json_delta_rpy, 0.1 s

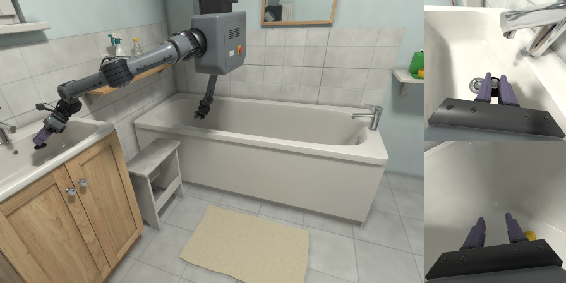R 405 -337 507, 63 -49 -60, -61 -79 0, 45. L 489 774 840, 29 77 -57, 94 -35 0, 19. Base. Camera -628 1165 1309, 45 -74 -50, -87 -49 -5

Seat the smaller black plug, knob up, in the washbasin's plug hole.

{"left": {"position": {"x": -9.8, "y": 10.7, "z": -17.7}, "rotation": {"roll": -0.3, "pitch": 0.2, "yaw": 0.9}, "grip": 0.00}}
